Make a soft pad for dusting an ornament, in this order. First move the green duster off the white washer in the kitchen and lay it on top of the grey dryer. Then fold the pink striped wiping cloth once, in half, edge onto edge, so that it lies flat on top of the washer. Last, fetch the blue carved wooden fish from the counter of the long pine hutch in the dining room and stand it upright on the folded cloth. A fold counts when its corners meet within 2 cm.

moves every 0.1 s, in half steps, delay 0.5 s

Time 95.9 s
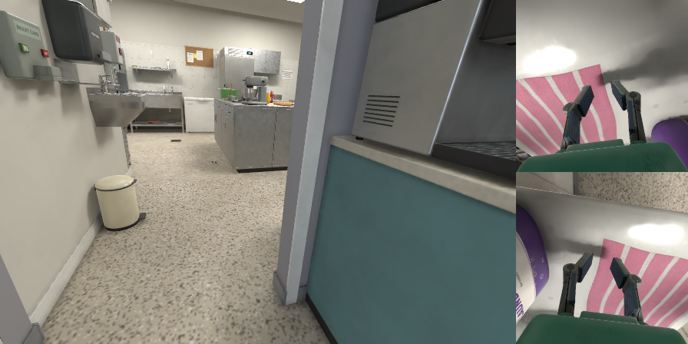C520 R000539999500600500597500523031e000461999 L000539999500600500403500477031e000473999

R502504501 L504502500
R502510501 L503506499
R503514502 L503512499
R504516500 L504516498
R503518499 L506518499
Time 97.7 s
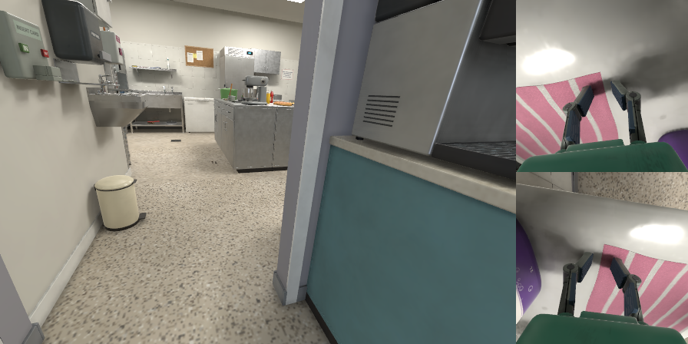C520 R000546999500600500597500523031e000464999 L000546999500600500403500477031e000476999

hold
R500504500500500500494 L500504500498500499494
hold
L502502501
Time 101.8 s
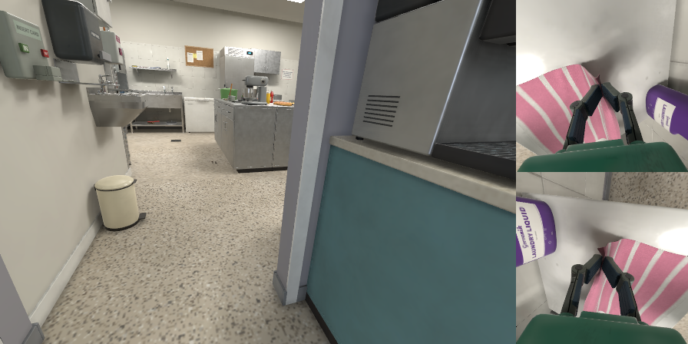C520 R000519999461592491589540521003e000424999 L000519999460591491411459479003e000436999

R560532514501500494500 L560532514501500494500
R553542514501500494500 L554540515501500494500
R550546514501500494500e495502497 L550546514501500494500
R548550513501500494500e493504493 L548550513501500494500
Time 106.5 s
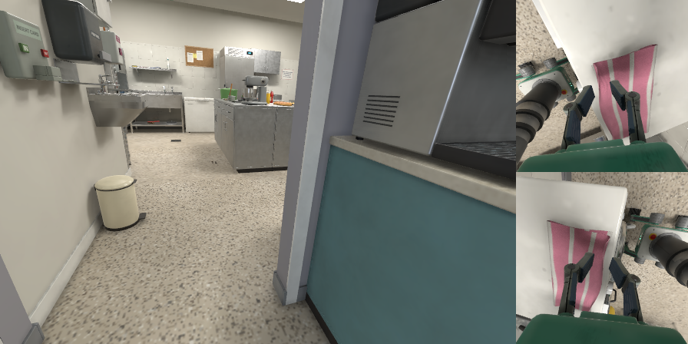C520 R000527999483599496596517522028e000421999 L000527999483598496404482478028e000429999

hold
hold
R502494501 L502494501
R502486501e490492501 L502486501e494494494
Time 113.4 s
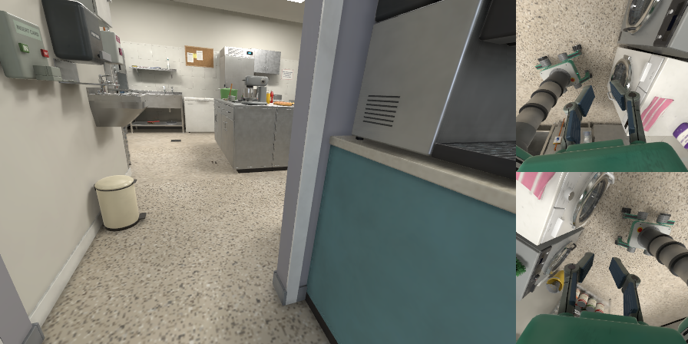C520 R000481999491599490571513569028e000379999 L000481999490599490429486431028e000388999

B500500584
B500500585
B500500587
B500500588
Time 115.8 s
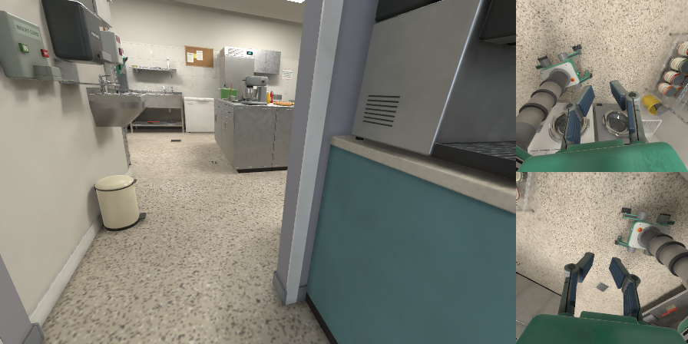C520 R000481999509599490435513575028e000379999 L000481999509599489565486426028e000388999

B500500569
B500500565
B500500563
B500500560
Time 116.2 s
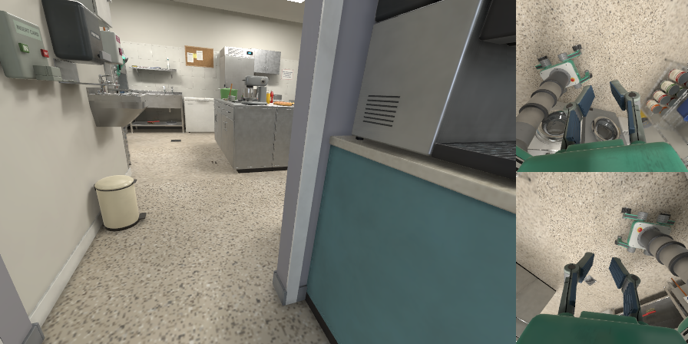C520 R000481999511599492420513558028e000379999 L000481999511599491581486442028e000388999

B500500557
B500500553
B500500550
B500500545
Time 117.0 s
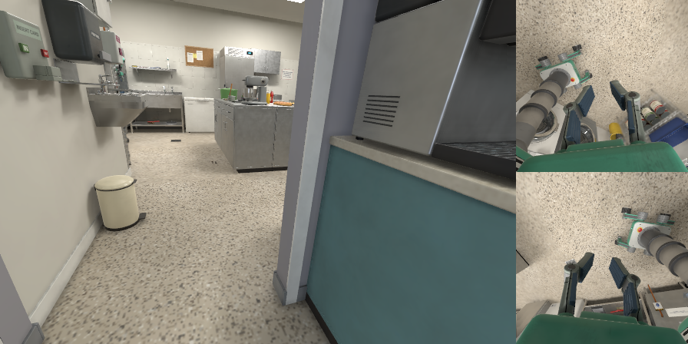C520 R000481999513599497404514526028e000379999 L000481999514599496596486475028e000388999

B500500526
B500500523
B500500519
B500500515
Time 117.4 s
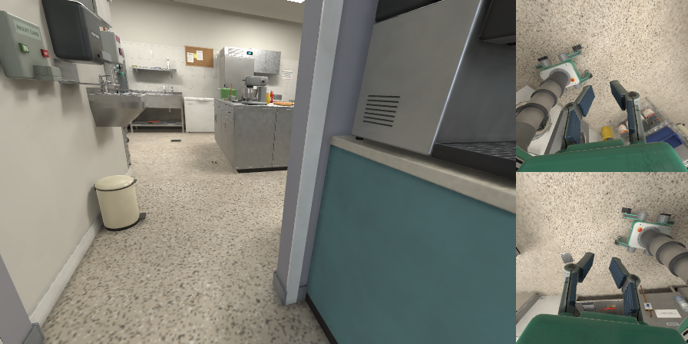C520 R000481999513599498402514514028e000379999 L000481999514599498598486487028e000388999

B500500510
B500500506
hold
hold
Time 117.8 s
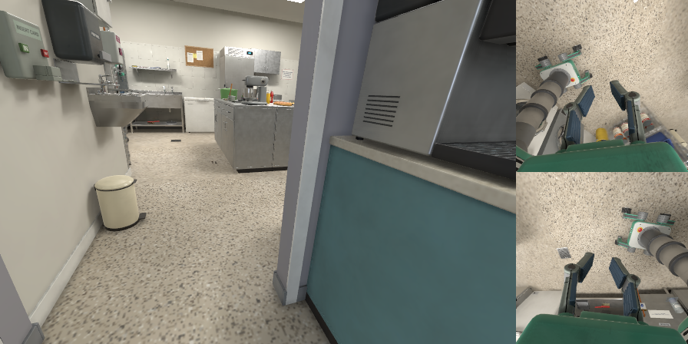C520 R000481999514599500401514506028e000379999 L000481999514599499599486495028e000388999

hold
Re519510487
Re540524466
Re554536454
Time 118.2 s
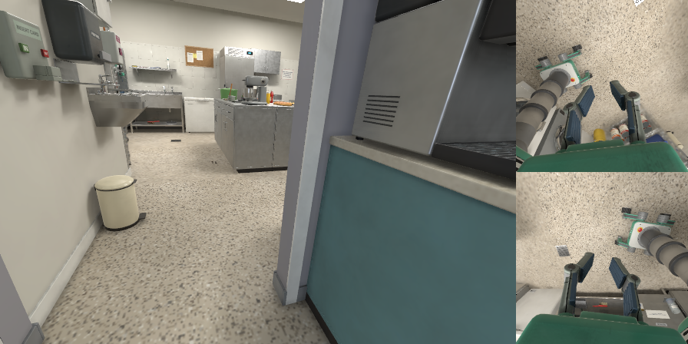C520 R000481999514599500401514504028e000379999 L000481999514599499599486497028e000388999

Re556544452
Re558548455
Re556552458
Re555554462
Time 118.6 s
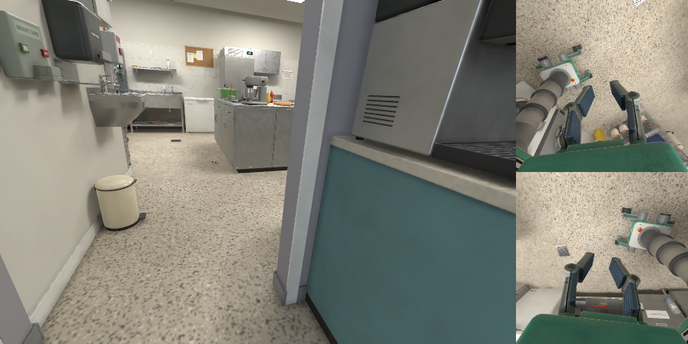C520 R000481999514599500401514504028e000380999 L000481999514599499599486497028e000388999

R497508497500498500500e544546473 L496506499500502500500
R495518494500494500500e527528487 L492516500500506500500
R490538491499486502500e520520496 L487538502502512501500
R487556488499480502500e525524499 L482556503502516501500
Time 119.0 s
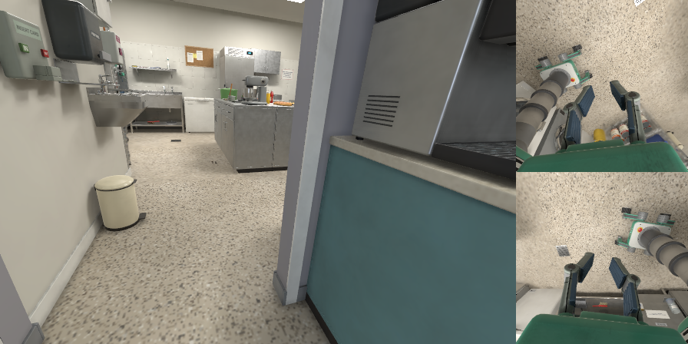C520 R000481999514599500401514504028e000388999 L000481999514599499599486497028e000388999

R487578481498476501500e534532500 L480578502501522502500
R485590479498472501500e537540501 L478590504501526502500
R482598478497468503500e541544504 L474598505503528503500
R482598478499468504500e542546506 L472598504501530502500
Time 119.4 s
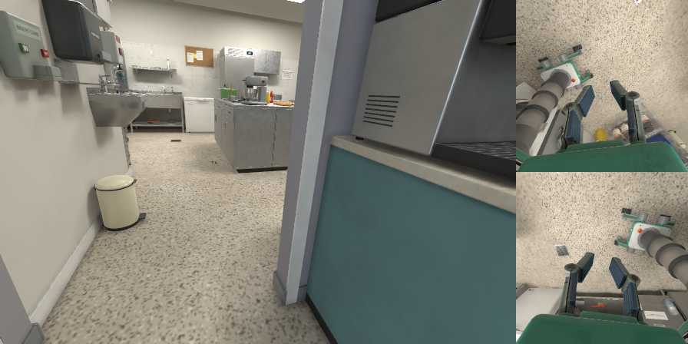C520 R000484999513599500401513501028e000396999 L000484999514599499599486494028e000388999

R482596476499468502500e541548508 L472596502501530502500
R482598476498468501500e542554513 L474596505501528502500
R482598476498468501500e542560515 L474596505504528501500
R482598478498468501500e542564515 L472598504504528501500e567560451
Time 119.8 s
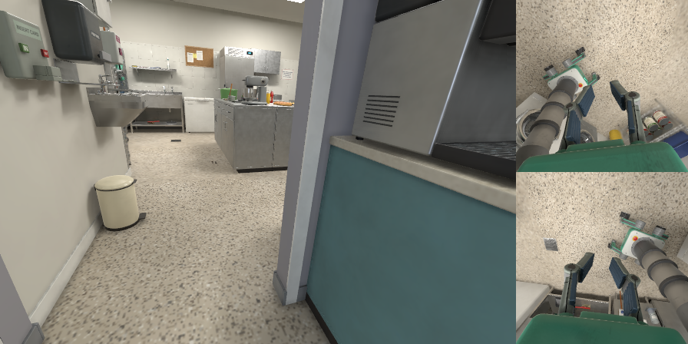C520 R000504999511599501403511479028e000405999 L000504999512599498596488475028e000393999

R480596477499468502500e540568514 L472598504501528502500e570576469
R477598479499468504500e537572515 L472598504501528502500e571592488
R475596480497468503500e536576513 L469596505501530502500
R471594479498468501500 L467594505502528501500
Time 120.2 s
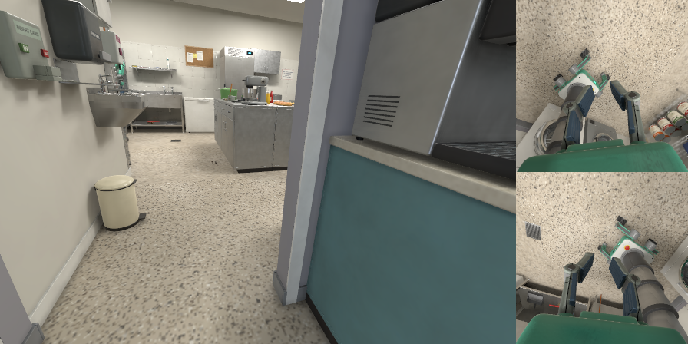C520 R000523999509600502409509459028e000413999 L000523999509600497590490457028e000398999

R465594477498470501500 L465594506502528501500
R463592476498470501500 L465592504502528501500
R465592479498470501500 L463592506501528502500
R465592479499470502500e513594500 L463592504501528502500
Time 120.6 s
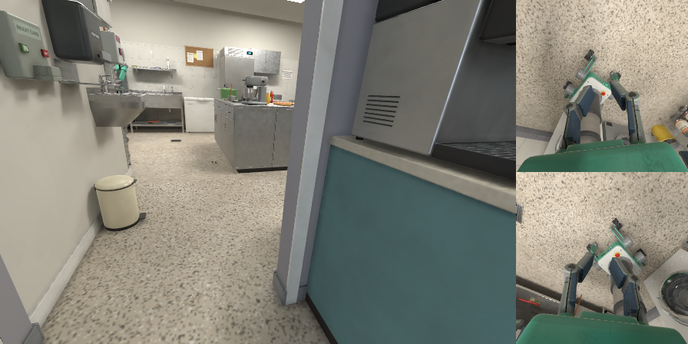C520 R000544999506600503421506439028e000427999 L000544999507600498579493439028e000413999

R463594478499470502500e507602492 L463594506501526502500
R463594476498470501500 L463592504501526502500
R463592476498470501500 L463592506502528501500
R465590479498470501500 L463592506502528501500
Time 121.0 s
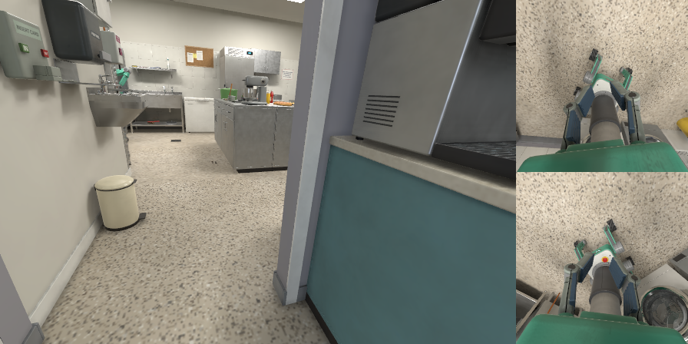C520 R000565999504600502437504423028e000444999 L000565999505600498565495424028e000436999

R466586479499472504500 L465586504501524502500
R470574483499474502500 L470574503501522502500
R477554487499480502500 L478556504502516501500
R484536491498488499500 L483536501502512501500
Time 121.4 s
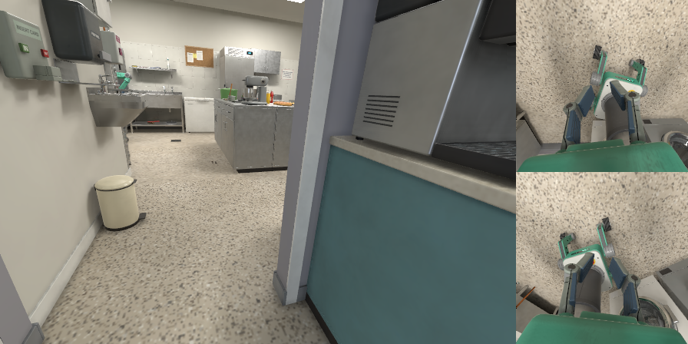C520 R000588999502600501458502409028e000469999 L000587999502600499546498411028e000464999

R493518496498494499500 L491516502
L496504501
hold
R498496499
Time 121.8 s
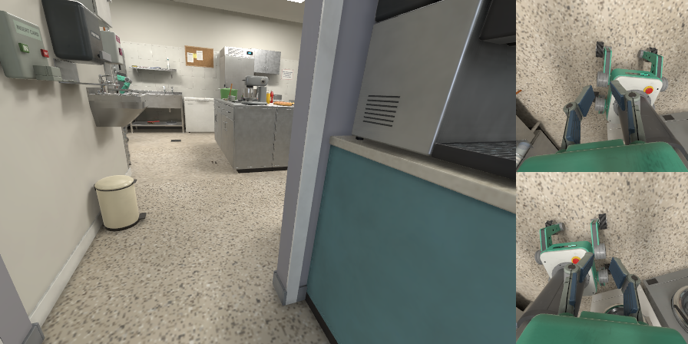C520 R000604999500600501475501403028e000483999 L000604999500600500532500405028e000480999

hold
hold
hold
R501498502 L499498502
hold
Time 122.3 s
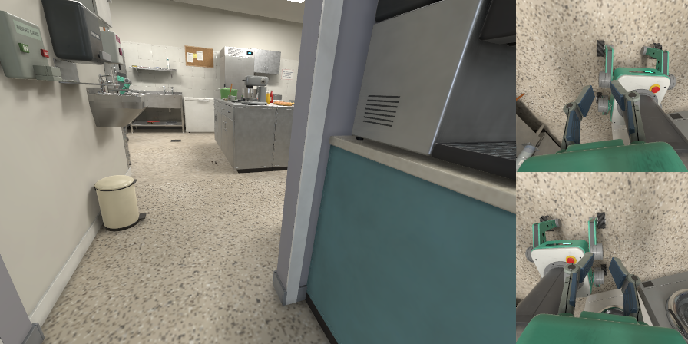C520 R000606999500600500478500403028e000485999 L000606999500600500530500404028e000482999

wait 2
E497496
E486476
E470445
E454417
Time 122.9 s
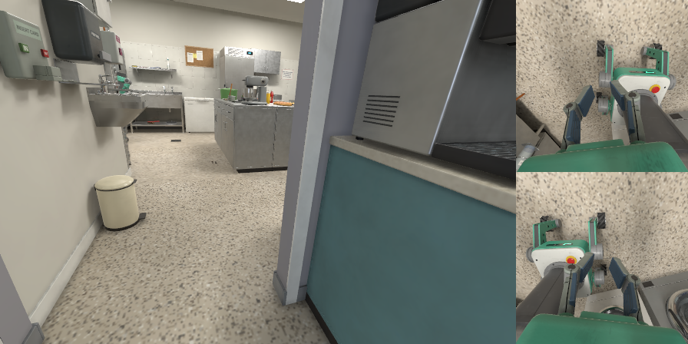C520 R000606999500600500478500403028e000485999 L000606999500600500530500404028e000482999

E447405
E453416
E469445
hold
hold
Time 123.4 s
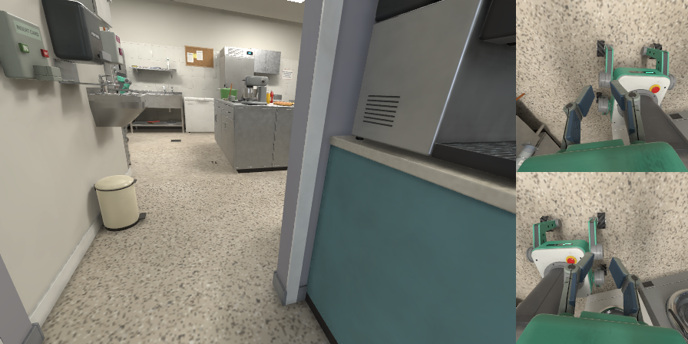C520 R000606999500600500478500403028e000485999 L000606999500600500530500404028e000482999

hold
hold
hold
hold
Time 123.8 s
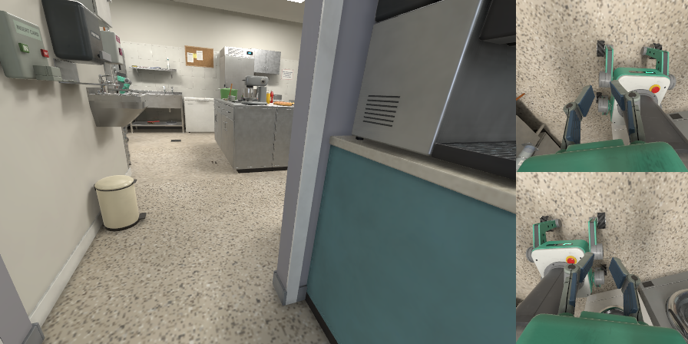C520 R000606999500600500478500403028e000485999 L000606999500600500530500404028e000482999

hold
B503500500
B507500498
B513499496
B518498494
B524498493
B528498492
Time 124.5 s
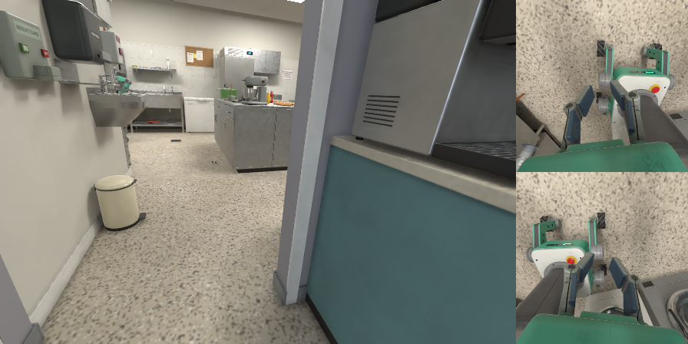C520 R000606999500600500478500403028e000485999 L000606999500600500530500404028e000482999

B533498490
B537497489
B542497488
B546496486
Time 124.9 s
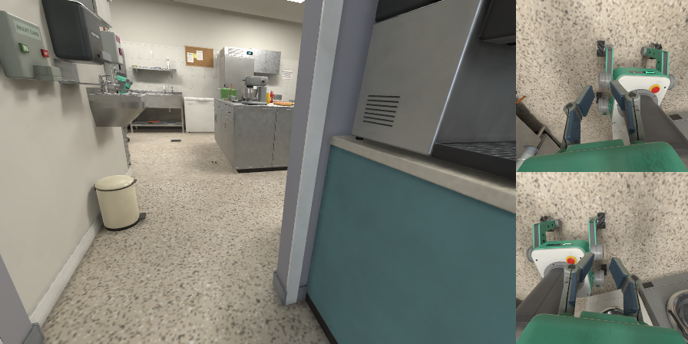C520 R000606999500600500476500403028e000485999 L000606999500600500528500404028e000482999

B550496485
B554495484
L498498500 B558495483
B561495481
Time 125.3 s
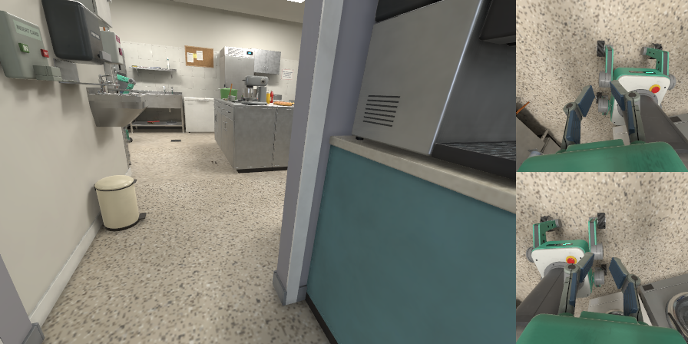C520 R000606999500600500474500404028e000485999 L000606999500600500526500403028e000482999

B564495480
B567494480
B570494480
B571494479
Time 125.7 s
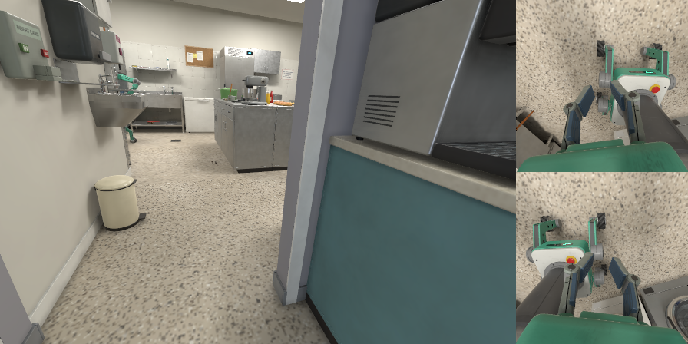C520 R000606999500600500469500405028e000485999 L000606999500600500521500402028e000482999

B573494478
B575493477
B576493477
B577493477
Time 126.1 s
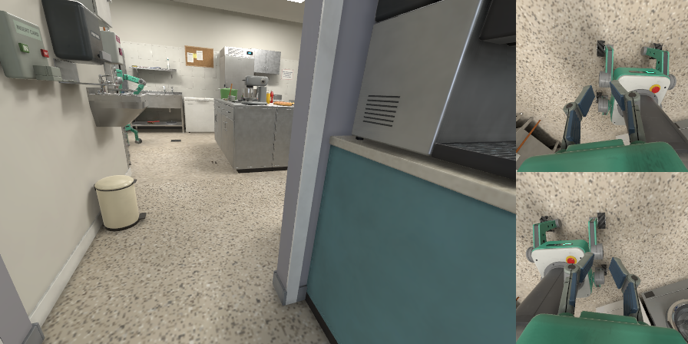C520 R000606999500600500463500407028e000485999 L000607999500600500515500401028e000482999

B577493477
B578493476
B576493477
B576493477
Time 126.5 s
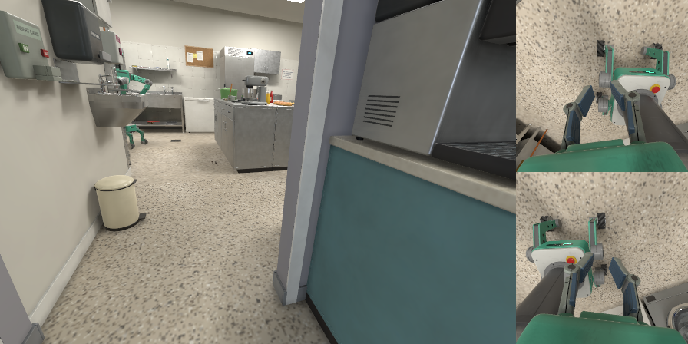C520 R000606999500600500458500409028e000485999 L000606999500600500509500400028e012482999

B575493477
B574494478
B573494478
B571494479
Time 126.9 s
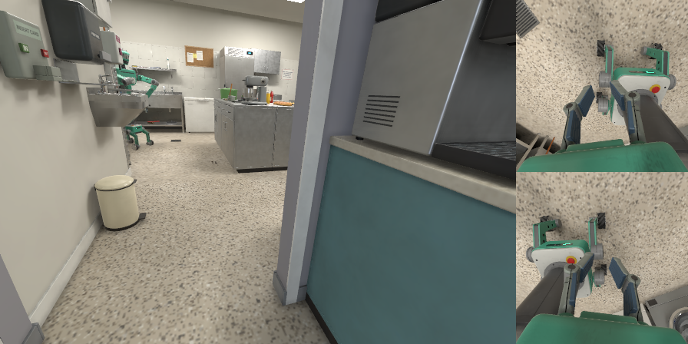C520 R000606999500600500452500412028e010485999 L007607999500600500502500400028e047482999

B568494479
B565494480
B562495481
B559495483
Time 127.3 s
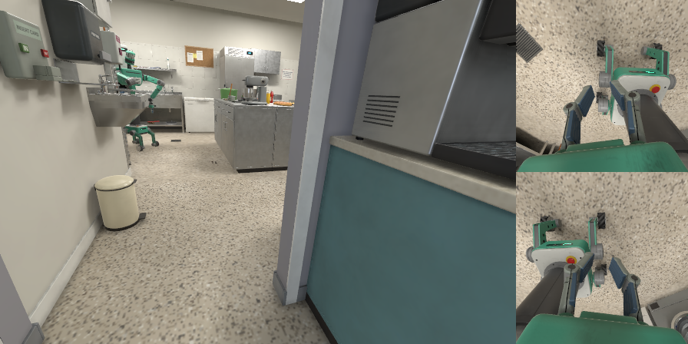C520 R014606999500600500445500416028e038485999 L043606999500600500495500400028e088482999

B556495484
B552495484
B548496485
B544497487
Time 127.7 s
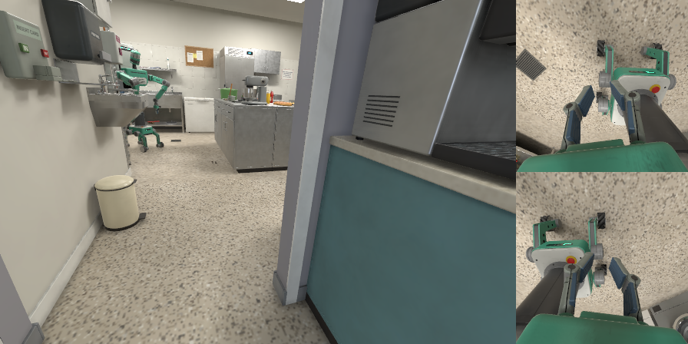C520 R035606999500600500440500420028e058485999 L070606999500600500489500401028e116482999

B540497488
B535497489
B530498491
B525498493
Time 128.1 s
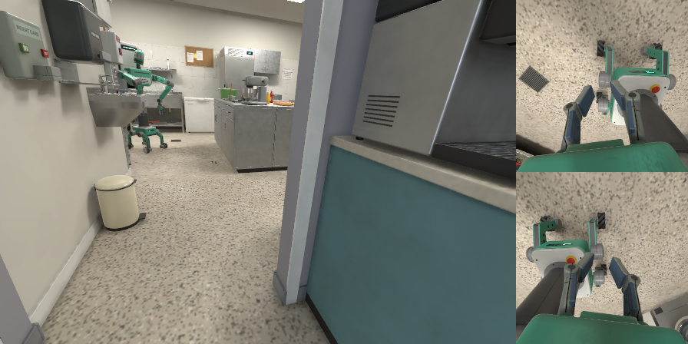C520 R050606999500600500437500422028e069485999 L089607999500600500485500401028e132482999

B521499494
B515499495
B510499497
B505499499
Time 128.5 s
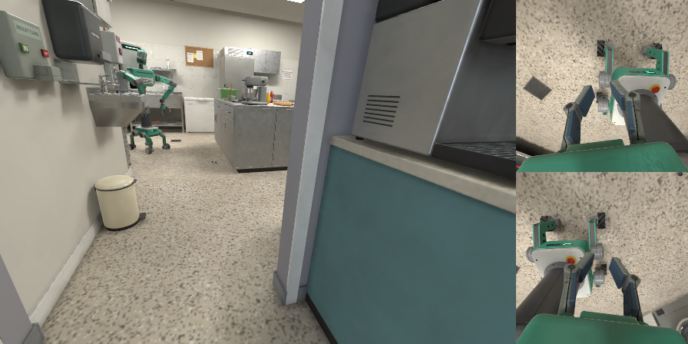C520 R064607999500600500434500425028e082485999 L105607999500600500481500402028e151482999

B503500499
B505501498
B509501496
B515501495
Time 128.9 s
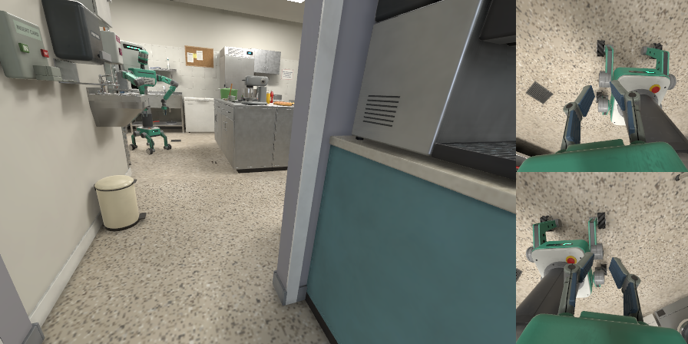C520 R068607999500600500433500425028e086485999 L111607999500600500480500402028e157482999

B520500493
B524500492
B528501490
B533501488
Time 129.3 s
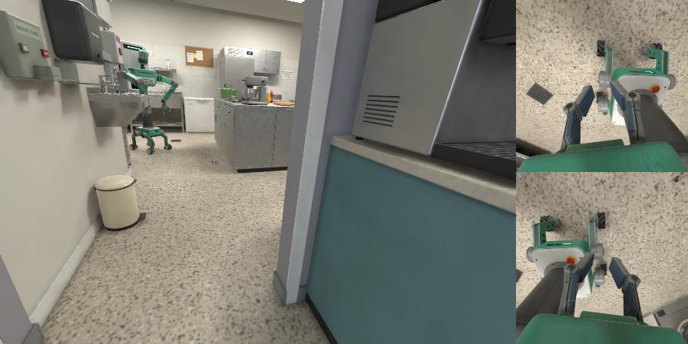C520 R070606999500600500433500426028e088485999 L113606999500600500479500402028e160482999

B538501487
B542501486
B546502484
B550502482
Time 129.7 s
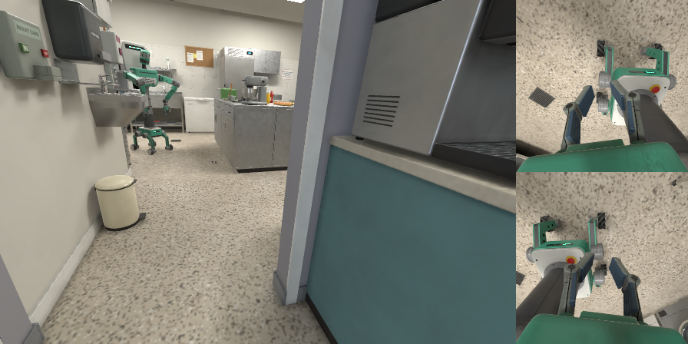C520 R077606999500600500431500427028e094485999 L122606999500600500477500403028e169482999

B553502481
B556501480
B560501479
B563501478
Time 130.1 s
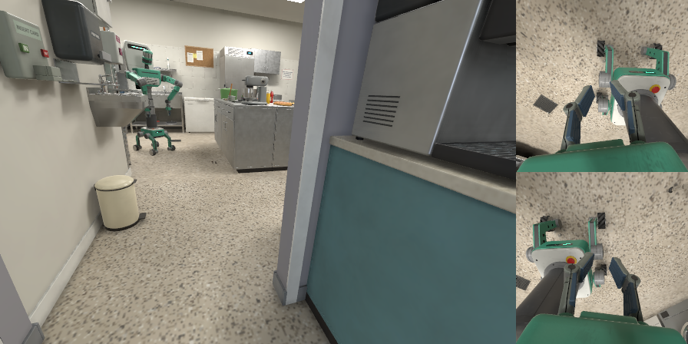C520 R088606999500600500429500430028e101485999 L136606999500600500473500404028e181482999

B566502477
B568502476
B570501475
B572501475
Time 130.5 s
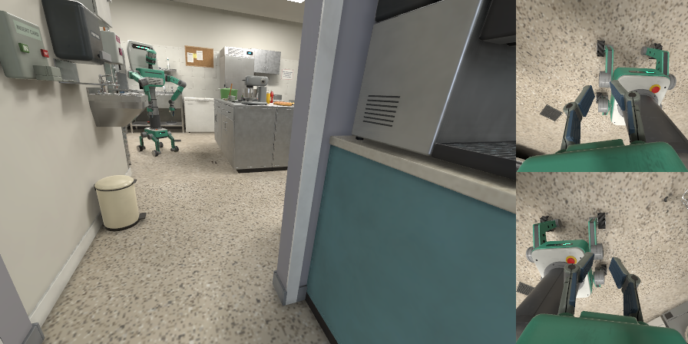C520 R104606999500600500425500434028e114485999 L156606999500600500468500405028e201482999

B574501474
B575502473
B576502473
B577502473
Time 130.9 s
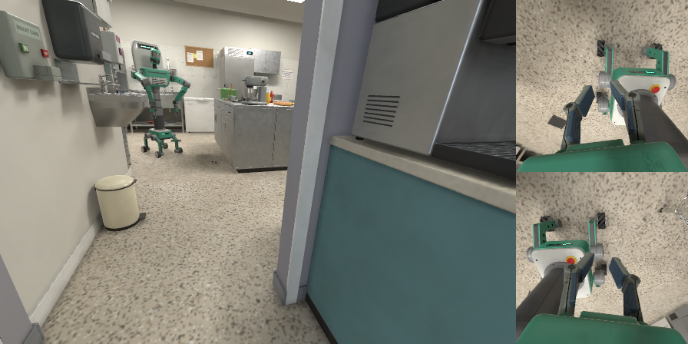C520 R122606999500600500420500439028e129485999 L180606999500600500462500408028e224482999

B578501473
B578501473
B578501473
B578501473
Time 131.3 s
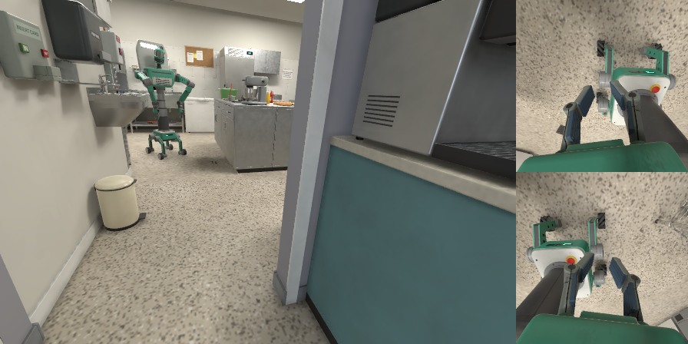C520 R144606999500600500415500447028e148485991 L208607999500600500454500411028e255482999

B577501473
B575502473
B574502473
B573501474
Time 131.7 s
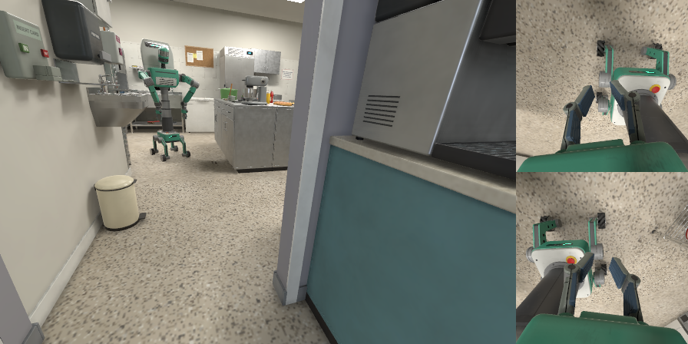C520 R160606999500600500412500453028e159485974 L229607999500600500448500415028e272482999

B571501475
B569501476
B567502477
B564502478
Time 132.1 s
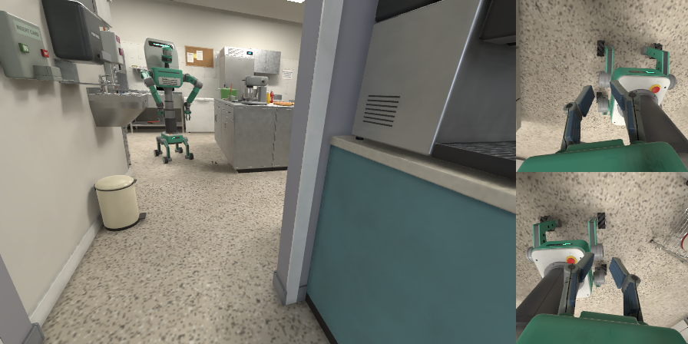C520 R177606999500600500408500460028e172485951 L251607999500600500441500419028e293482999

B561502478
B558501479
B554501481
B551501482
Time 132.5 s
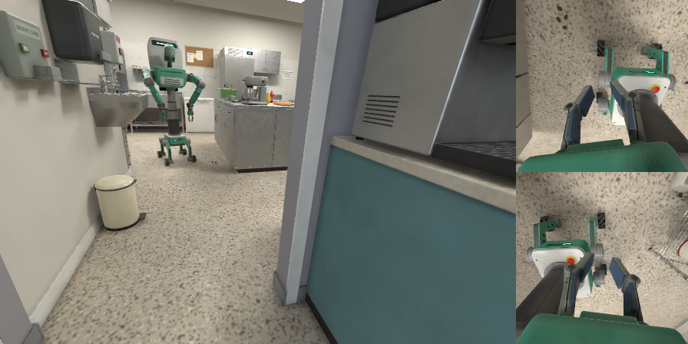C520 R190606977500600500406500467028e182485929 L268606999500600500435500424028e310482999

B547501483
B543501485
B539501487
B535502488
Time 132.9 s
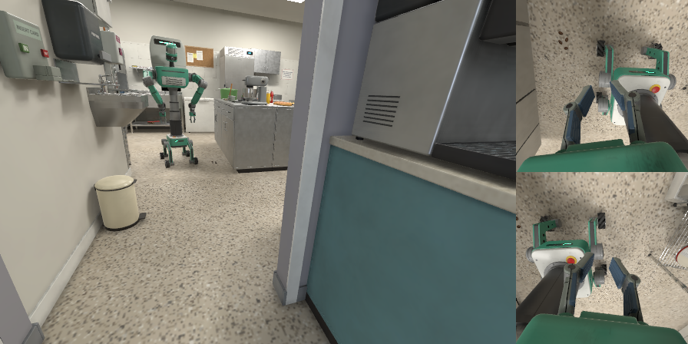C520 R200606957500600500404500473028e189485909 L282607999500600500431500428028e323482990

B531501489
B526501490
B521501492
B516501494
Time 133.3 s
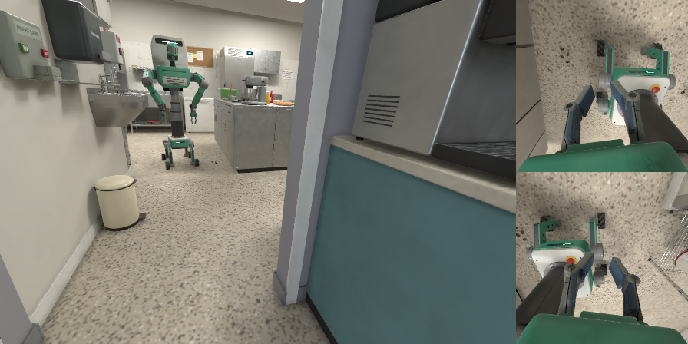C520 R207607941500600500403500477028e194485893 L291607986500600500427500431028e332482967

B512500496
B507500498
hold
hold
